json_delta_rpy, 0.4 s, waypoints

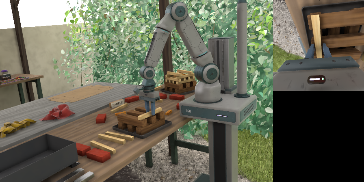R 347 -202 102, -1 0 -100, -10 -100 0, 29. Base. Camera 1495 692 585, -74 -63 -24, -63 77 -9

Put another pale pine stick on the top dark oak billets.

{"arm": {"position": {"x": -6.5, "y": -8.4, "z": 51.7}, "rotation": {"roll": 0.0, "pitch": -0.2, "yaw": -2.5}, "grip": 0.38}}
